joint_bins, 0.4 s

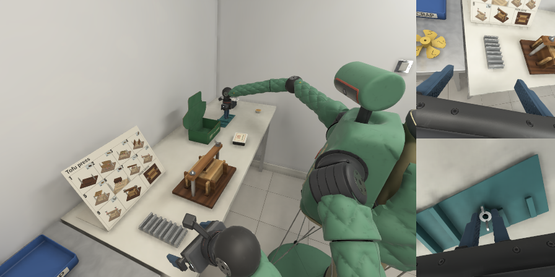R joints 103 51 -120 67 -74 75 15, 917 -577 29, 0 0 -100, -5 -100 0, 21. L joints -41 47 81 139 -88 84 3, 376 611 233, 73 -16 -66, -15 -99 8, 110. Torso joints 548. Base. Camera 139 871 753, 48 -72 -50, -83 -55 0

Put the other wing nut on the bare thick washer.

130 128 128 129 128 130 129 1 128 128 128 128 128 128 128 255 128 128 128 128
